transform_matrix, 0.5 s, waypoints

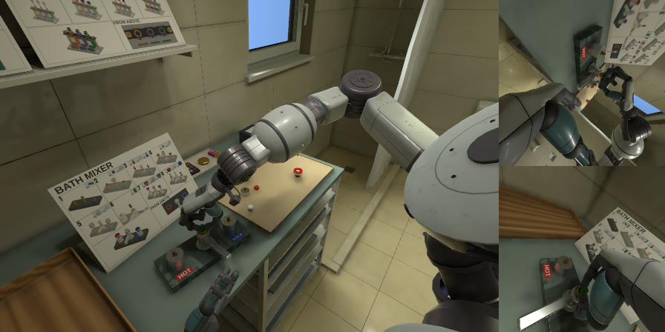R 711 86 907, 0 -1 -100, 75 66 -1, 2, tips 24 41 133, 27 72 135, 9 54 86. L 503 179 972, 7 -85 52, -45 44 78, 119, tips 21 14 152, 30 -130 154, 6 -130 154. Base. Camera 236 388 1504, 56 -61 -56, -75 -67 -1
right matrix: -0.656 0.755 -0.003 0.711 0.755 0.656 -0.006 0.086 -0.002 -0.006 -1.000 0.907; gripper: 0.002; thumb: 0.024 0.041 0.133; index: 0.027 0.072 0.135; middle: 0.009 0.054 0.086
left matrix: 0.893 -0.445 0.072 0.503 0.289 0.443 -0.849 0.179 0.346 0.778 0.524 0.972; gripper: 0.119; thumb: 0.021 0.014 0.152; index: 0.030 -0.130 0.154; middle: 0.006 -0.130 0.154
base: 0.000 0.000 0.000

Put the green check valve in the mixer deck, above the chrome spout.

right matrix: -0.656 0.755 -0.002 0.710 0.755 0.656 -0.006 0.083 -0.003 -0.006 -1.000 0.935; gripper: 0.011; thumb: 0.024 0.034 0.133; index: 0.026 0.080 0.135; middle: 0.009 0.054 0.089
left matrix: 0.893 -0.445 0.072 0.503 0.289 0.443 -0.849 0.178 0.346 0.778 0.524 0.972
